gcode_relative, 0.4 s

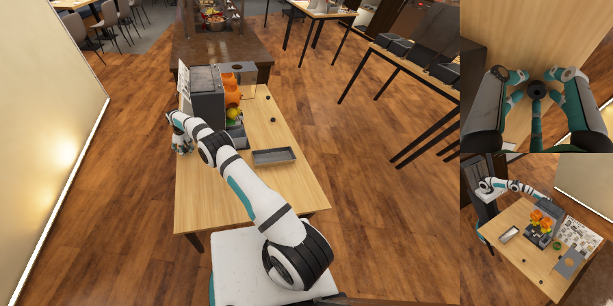R 715 344 18, 0 0 -100, 49 87 0, 52, tips 0 -35 146, 32 -11 147, 20 27 147, -20 28 147, -32 -11 147. Base. Head -9 52. Camera 18 178 823, 61 -9 -78, -15 -99 0

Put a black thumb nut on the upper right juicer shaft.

G91 G1 X0.0 Y0.0 Z0.0 A0.0 B0.0 C0.0 S28.0
M100 (thumb) 0.0 7.0 1.1
M100 (index) -6.6 3.0 0.2
M100 (middle) -5.1 -6.7 0.2
M100 (ring) 4.1 -5.6 0.2
M100 (little) 6.5 2.7 0.2
